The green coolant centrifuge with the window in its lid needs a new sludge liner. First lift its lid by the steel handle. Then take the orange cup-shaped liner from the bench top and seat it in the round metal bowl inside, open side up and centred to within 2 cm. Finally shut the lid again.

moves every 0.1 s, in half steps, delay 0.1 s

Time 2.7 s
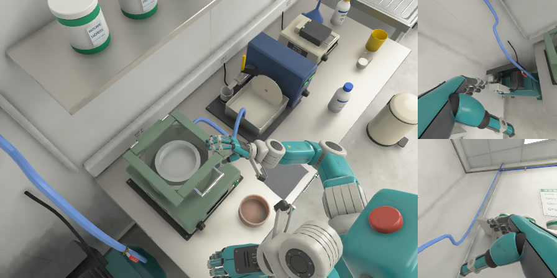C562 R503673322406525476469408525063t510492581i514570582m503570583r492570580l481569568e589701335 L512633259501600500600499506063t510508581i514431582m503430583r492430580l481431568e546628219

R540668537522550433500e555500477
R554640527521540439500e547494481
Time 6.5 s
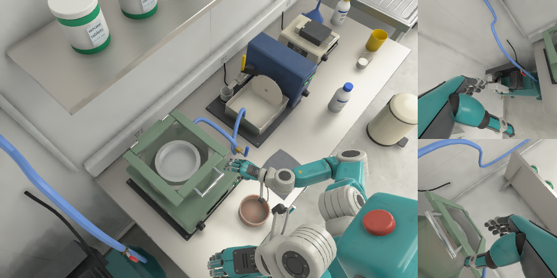C562 R520725332440576526430435529047t510502583i514559583m503560583r492560580l481561571e606704329 L512638259501600500600499506063t510508581i514431582m503430583r492430580l481431568e544635220

R481532477507518515500t500508500i500492500m500495500r500495500l500494500
R474540472510522519500t500504500i500496500m500496500r500496500l500495500
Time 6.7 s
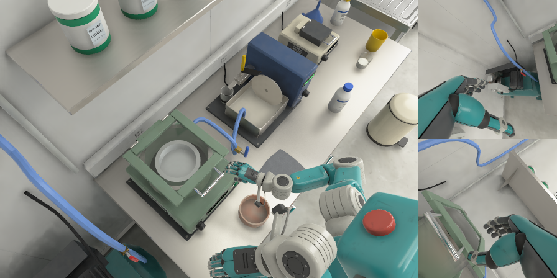C562 R518727331438573530435431532036t510508582i514555583m503553583r492553580l481556572e604710325 L512638259501600500600499506063t510508581i514431582m503430583r492430580l481431568e544635220

R467548474512524520500t500504500i500498500e455570411
R457552480514524520500t501515496i500492498m500494498e441554426
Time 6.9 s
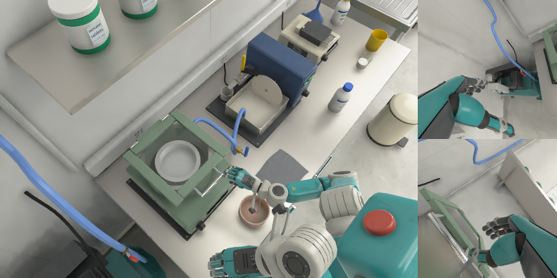C562 R515731329436567537442426534029t510512582i514550583m503551583r492551580l481552572e602718316 L512638259501600500600499506063t510508581i514431582m503430583r492430580l481431568e544635220

R456550492511516514500t500501500i500499500m500499500
R460542505505508507500i500501500
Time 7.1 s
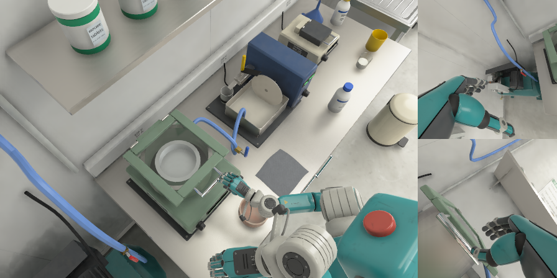C562 R511737327436561546451421536022t510516582i514548583m503548582r492549580l481551572e596724308 L512638259501600500600499506063t510508581i514431582m503430583r492430580l481431568e545635221

R472530515
R484516513
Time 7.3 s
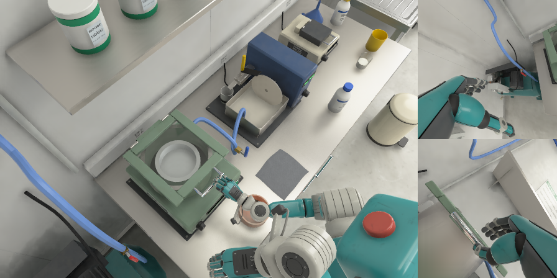C562 R506741327435558550454418535022t510516582i514548583m503548583r492549580l481551572e590726306 L512638259501600500600499506063t510508581i514431582m503430583r492430580l481431568e545635221

R493506507
Rt500499500
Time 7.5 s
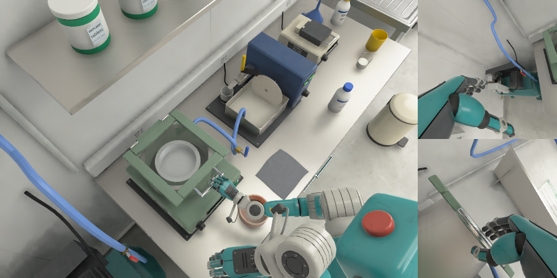C562 R504744329435558550455418535025t510514582i514549583m503548583r492549580l481551572e587726306 L512638259501600500600499506063t510508581i514431582m503430583r492430580l481431568e545635221

hold
hold
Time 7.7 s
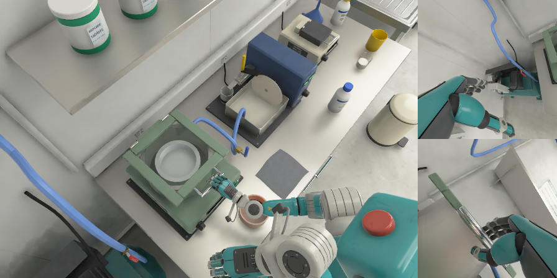C562 R503744329435558550454418535026t510513582i514549583m503549583r492549580l481551572e586726307 L512638259500600500600500506063t510508581i514431582m503430583r492430580l481431568e545635221

hold
Rt500506500i500495500m500495500r500495500l500494500
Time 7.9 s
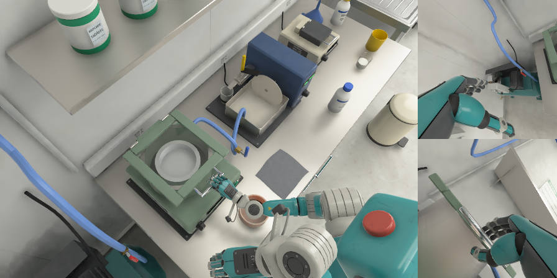C562 R503744329435558550454418535026t510513582i514549583m503549583r492549580l481551572e586726307 L512638259501600500600499506063t510508581i514431582m503430583r492430580l481431568e545635221

hold
Rt500506500i500495500m500495500r500495500l501494500
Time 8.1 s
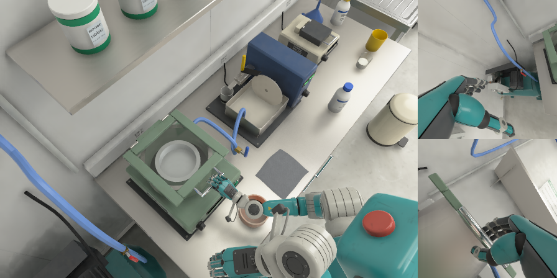C562 R503744329435558550454418535021t510516582i514547583m503546583r492547580l481548572e586726307 L512638259501600500600499506063t510508581i514431582m503430583r492430580l481431568e545635221

Rt500505500i500495500m500495500r500495500l501495500
Rt500505500i500495500m500495500r500495500l500495500
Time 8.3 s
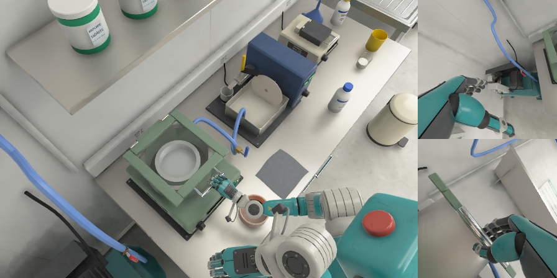C562 R503744329435558550454418535015t510519582i514544583m503543583r492544580l482544572e586726307 L512638259501600500600499506063t510508581i514431582m503430583r492430580l481431568e545635221

Rt500505500i500495500m500495500r500494500l500495500
Rt500505500i500495500m500494500r500494500l500495500
